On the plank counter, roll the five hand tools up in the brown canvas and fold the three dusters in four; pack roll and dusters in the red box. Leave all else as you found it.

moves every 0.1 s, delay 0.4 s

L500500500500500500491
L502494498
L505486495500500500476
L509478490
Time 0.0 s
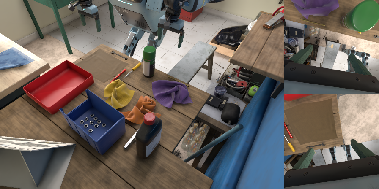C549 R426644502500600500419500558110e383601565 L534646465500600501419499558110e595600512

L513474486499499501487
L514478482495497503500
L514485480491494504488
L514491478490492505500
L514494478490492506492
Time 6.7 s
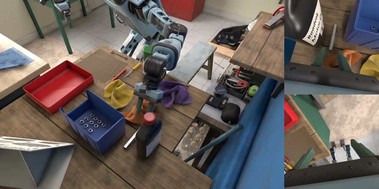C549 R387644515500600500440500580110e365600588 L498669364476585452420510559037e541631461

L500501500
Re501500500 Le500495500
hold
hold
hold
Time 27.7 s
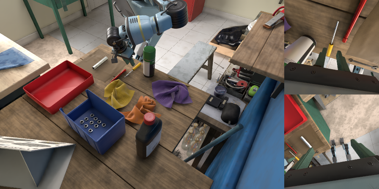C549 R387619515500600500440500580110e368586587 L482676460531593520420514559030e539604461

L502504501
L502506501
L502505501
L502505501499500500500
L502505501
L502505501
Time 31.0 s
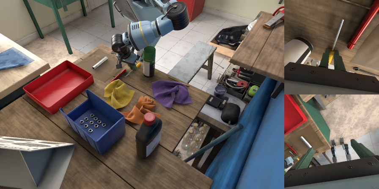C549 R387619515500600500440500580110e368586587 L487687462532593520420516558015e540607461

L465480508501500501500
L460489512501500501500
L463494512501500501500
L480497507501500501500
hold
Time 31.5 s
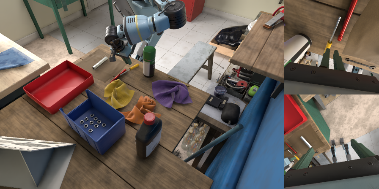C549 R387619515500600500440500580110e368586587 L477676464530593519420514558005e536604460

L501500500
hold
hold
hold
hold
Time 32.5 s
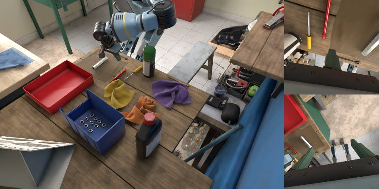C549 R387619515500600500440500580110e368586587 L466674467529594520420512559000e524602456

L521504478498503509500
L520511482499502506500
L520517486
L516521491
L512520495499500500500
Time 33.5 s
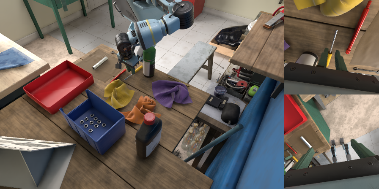C549 R387619515500600500440500580110e368586587 L484684451513598515423500564021e547607465

hold
L500500500
L500501500
L500502500
L500503500
L500503500
L500503500
L500503500
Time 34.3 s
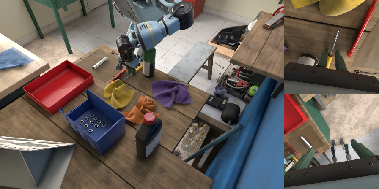C549 R387619515500600500440500580110e368586587 L484687451513598515423500564021e547608465

L500503500
hold
L500500500
hold
hold
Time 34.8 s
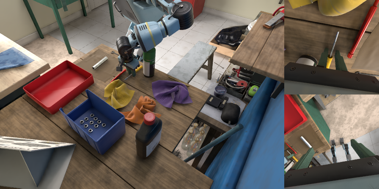C549 R387619515500600500440500580110e368586587 L484688451513598515423500564021e546608465

hold
hold
hold
L500500499500500500479
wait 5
L498491501500501501500
L496482501
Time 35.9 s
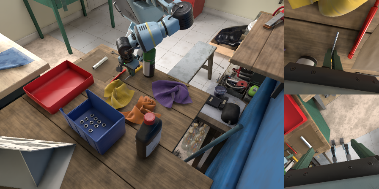C549 R387619515500600500440500580110e368586587 L484689451513598515423500564004e546608465

L491476504501499500500
L484475507
L475482510500498500500
L470491514500497500500
L468496515500497500500
L467496515500497500500
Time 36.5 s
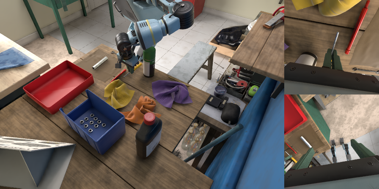C549 R387619515500600500440500580110e368586587 L482682452512598515423499564004e547607465

L467496516500497500500
L467495516501497500500e470493490
L467496516501497501500
L467497515500497501500
L468498516
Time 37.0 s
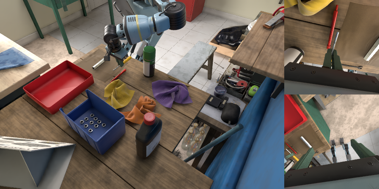C549 R387619515500600500440500580110e368586587 L467677459512598516420500561004e535605459

L468499517
L468500517
L468500517e465496498
L468500517
L470501517
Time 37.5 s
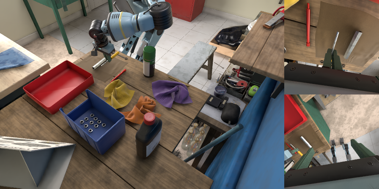C549 R387619515500600500440500580110e368586587 L449675467511598517418499557004e519603455

L477508513
L484514509
L492516504
L498513501500500500500
L500507500
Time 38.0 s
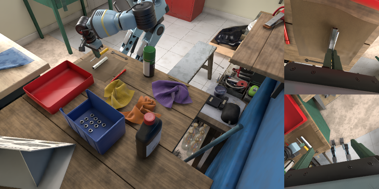C549 R387619515500600500440500580110e368586587 L432675477511598517418499557004e500602454

hold
L500500500
hold
hold
L500503500
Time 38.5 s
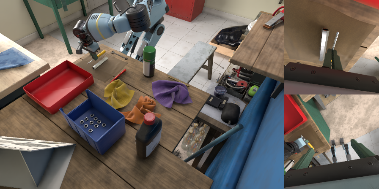C549 R387619515500600500440500580110e368586587 L428681479511598517418499557004e495605455

L500507499
L500509499
L500508499
L500508500500499499500
L500508500
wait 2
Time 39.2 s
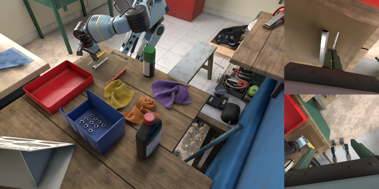C549 R387619515500600500440500580110e368586587 L428684479511598517418499557004e494606455

L500500500
hold
hold
L500501500
L500502500
L500503500e499497500
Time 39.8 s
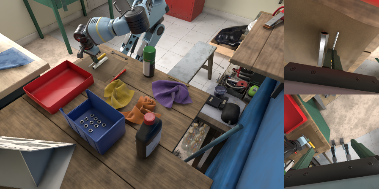C549 R387619515500600500440500580110e368586587 L428687479511598517417500556004e493608455

L500503500
L500502500499501500500
L500502500
hold
hold
L500500500
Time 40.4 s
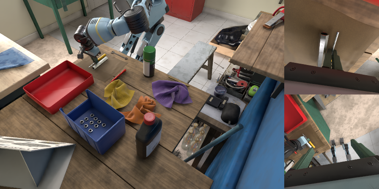C549 R387619515500600500440500580110e368586587 L428688479511598517417500556004e493607455

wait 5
L500500500500500500510
L500500500500500500509
hold
hold
hold
hold
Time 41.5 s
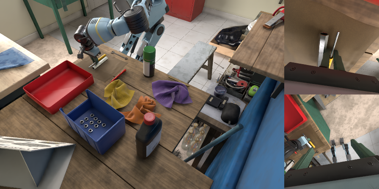C549 R387619515500600500440500580110e368586587 L428688479511598516418501557014e493607455

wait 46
L500489500
L501478499
L506471495499500501500
L514472489498500502503
L523480481497500502500
L530491475497500503504
L533498474496501503500e542498501
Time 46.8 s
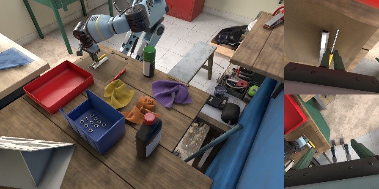C549 R387619515500600500440500580110e368586587 L428682478511598516418500557013e494606455

L534499473495501503500e540498504
L534499473495501503500
L533498473496501503504
L534501473496501502500
L532499473496500503500
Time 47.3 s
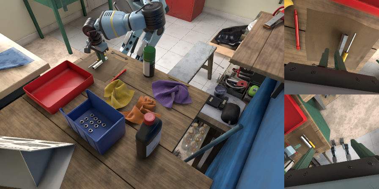C549 R387619515500600500440500580110e368586587 L442675467506599509418499557018e512602454

L527507478496500502500
L520516485
L513518490499500500500
L508514494
L503507498
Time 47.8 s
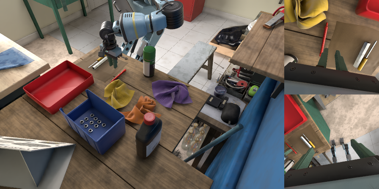C549 R387619515500600500440500580110e368585587 L460675452500600502419499558022e534604459

hold
L500501500
hold
hold
L500503500
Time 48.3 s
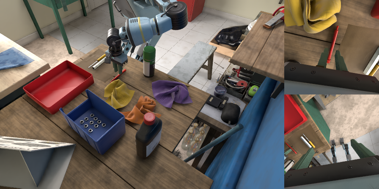C549 R387619515500600500440500580110e368585587 L465682449500600500419500558022e539606461

L500507500
L500509500
L499509500
L499509500500501500500
L500509500
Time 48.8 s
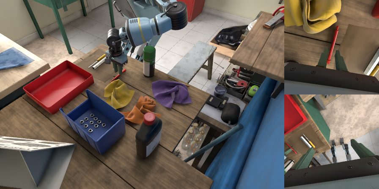C549 R387619515500600500440500580110e368585587 L465683449500600500419500558022e539606461

hold
L500501500
L500500500
hold
hold
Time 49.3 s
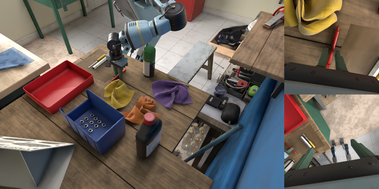C549 R387619515500600500440500580110e368585587 L465688449500600500419500559022e537607460

L500501500
L500502500
L500503500
L500503500
L500503500500499500500
L500503500
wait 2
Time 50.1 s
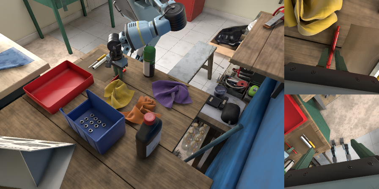C549 R387619515500600500440500580110e368585587 L465688449500600500419500559022e537607460

L500500500
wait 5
L500500500500500500478
hold
hold
hold
